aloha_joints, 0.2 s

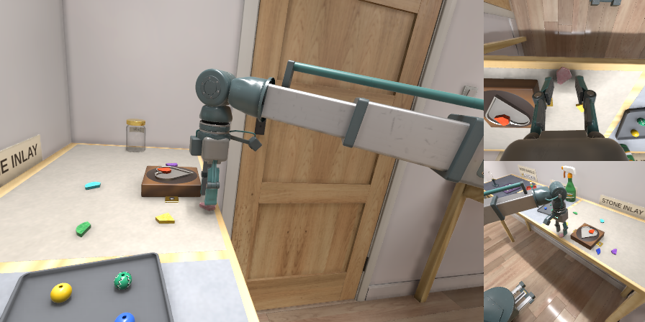R joints 45 96 132 132 0 -96 143, 564 -507 989, 0 0 -100, 13 99 0, 39. Torso joints 654. Base. Camera 751 -7 1227, -44 -85 -28, -90 43 12
[0.779, 1.671, 0.132, 0.132, -0.002, -1.667, 2.496, 0.41, 0.654, 0.000, 0.000, 0.000]

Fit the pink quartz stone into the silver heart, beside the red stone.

[0.779, 1.660, 0.132, 0.132, -0.002, -1.656, 2.504, 0.41, 0.654, 0.000, 0.000, 0.000]
